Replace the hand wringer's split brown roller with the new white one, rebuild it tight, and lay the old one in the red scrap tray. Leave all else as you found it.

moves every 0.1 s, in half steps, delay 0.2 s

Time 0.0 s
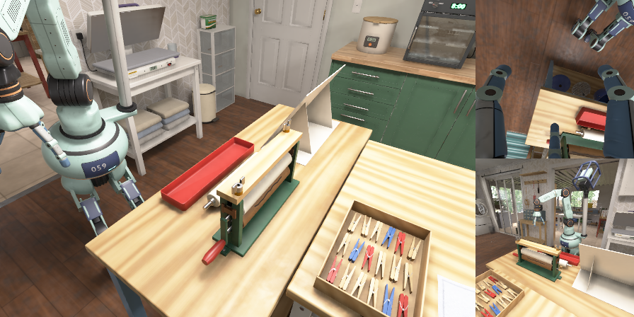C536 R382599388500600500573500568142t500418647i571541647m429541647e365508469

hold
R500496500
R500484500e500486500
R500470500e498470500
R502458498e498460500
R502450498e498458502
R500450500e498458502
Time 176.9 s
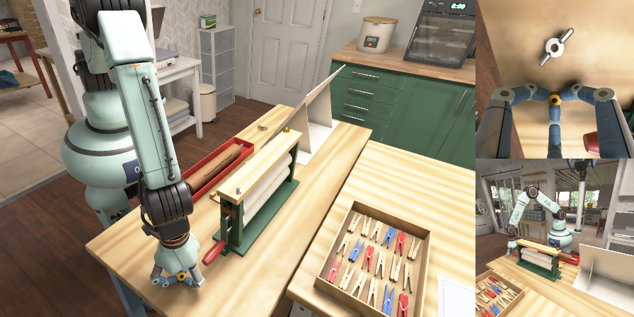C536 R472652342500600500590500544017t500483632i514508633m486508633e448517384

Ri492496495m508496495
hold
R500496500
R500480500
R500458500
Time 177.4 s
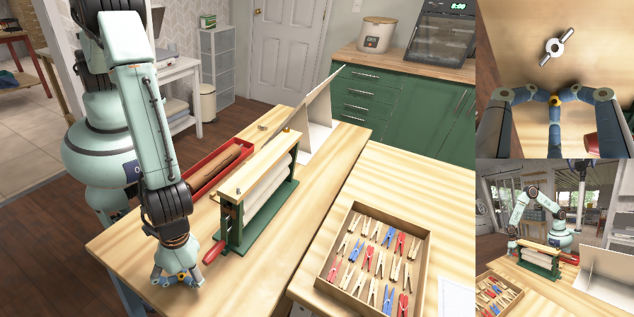C536 R472652342500600500590500544015t500483631i513507632m487508632e448517384

R502428502
R505404505500504500500
R512394510500508500500
R519392512500510502500
R527394519500514502500
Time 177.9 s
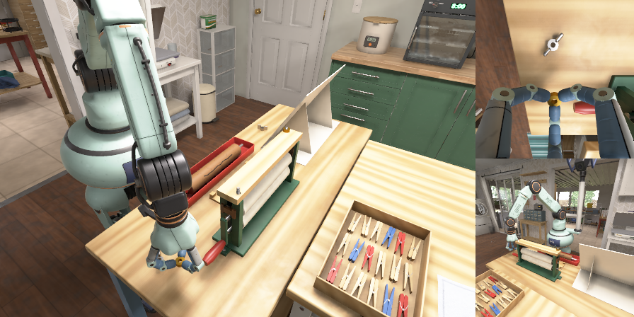C536 R473631343501600500591500541015t500483631i513507632m487508632e444503393

R534398525502520500500
R546408533502526500500
R557418539502532502500
R569430547500536502500
R576448551500538500500
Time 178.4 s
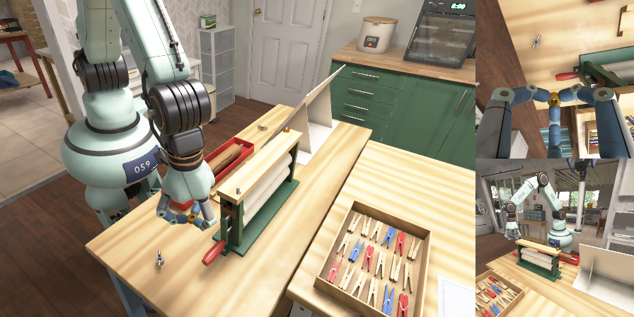C536 R484604350500600500598500521015t500484631i513507632m487508632e441491407

R574468552502534500500
R568488549502528500500
R548504535500518500500
R529510522
R514508509502502500500
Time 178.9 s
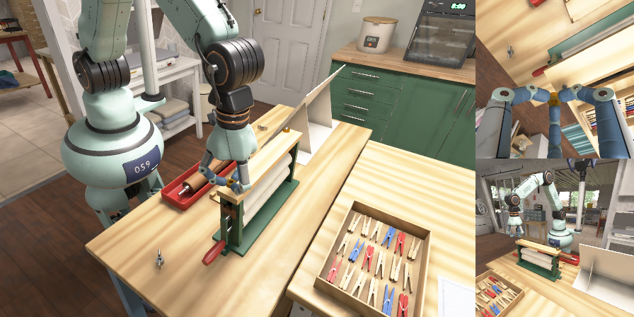C536 R502597363499600500600501493015t500484631i513507632m487508632e447491414

hold
hold
R498500500500500498500
hold
hold
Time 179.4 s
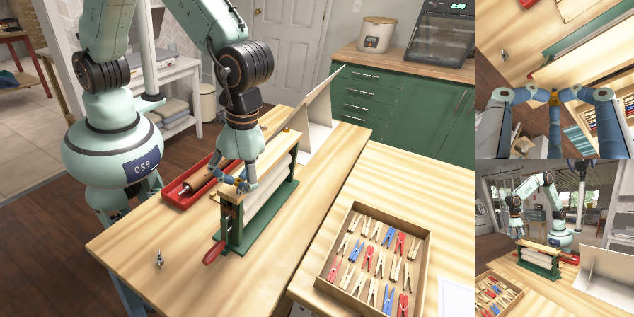C536 R504598364499600500600501492015t500484631i513507632m487508632e448491414

hold
R502502498
R502506498500500498500
R500508498499500496500
R500508498499500496500
R500510500
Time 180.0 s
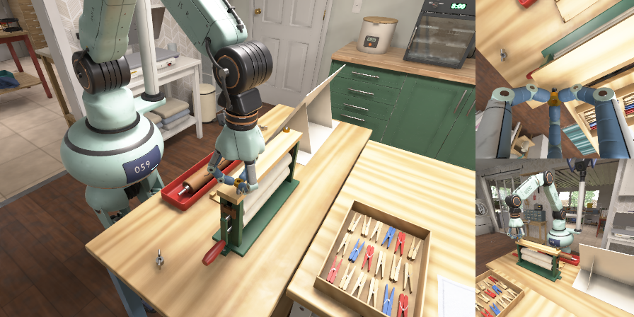C536 R504599364500600500600500492015t500484631i513507632m487508632e448491414

R500510500
R500510500
R500510500t500504498m508495495
R500510500
R500508500
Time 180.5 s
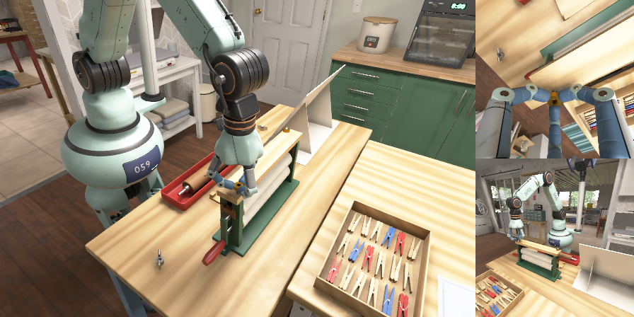C536 R504602364502600500600498492015t500484631i513507632m487508632e448492413

R500508500
R500510500
R500508500
hold
hold
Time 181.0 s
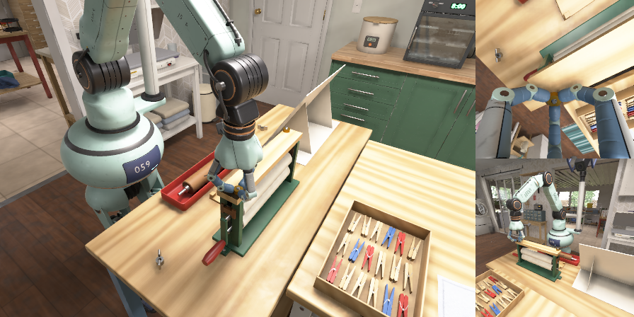C536 R504604364502600500600498492015t500483631i513507632m487507632e449493412

hold
R500500500500498500500t500502499i495498498m504497498
Rt500500501i499500500m501500500
R500498500t500498500i502501500m498501500
Rt500496500i504502500m497502500
Rt500494500i506504499m494503499
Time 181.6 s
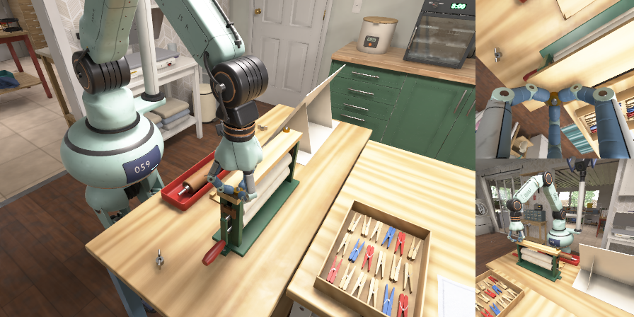C536 R504604364502600500600498493018t500482632i514507632m485508633e449493412

Ri505504500m495503500
hold
R500498500t500496501i505503501m495503501
R500484500t500495500i505503500m495503500
R498468498500498500500t500496500m496503500
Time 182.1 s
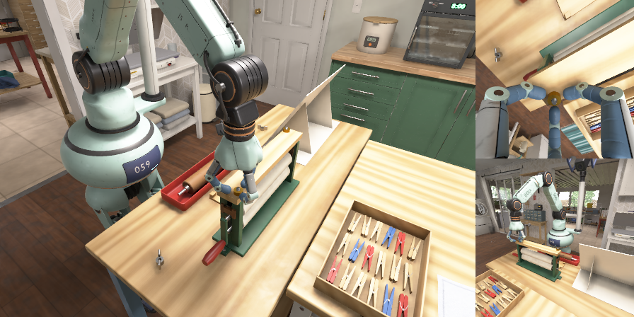C536 R504604364502600500600498493032t500476632i521512632m479512632e449493412

R481462496500496500500i502501500
R459466490500492500500
R433484482500486500500
R411502476500482502500
R402522474500480502500
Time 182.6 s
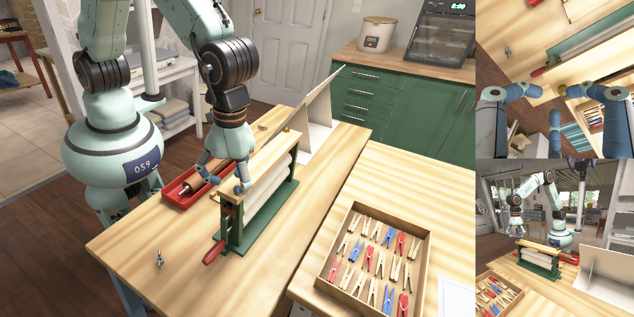C536 R493597361502600500600498502041t500471632i524514632m475515632e442488415

R407538475500482502500
R413552478500484502500
R420564478501486504500
R429574483499488504500
R439584484498490502500
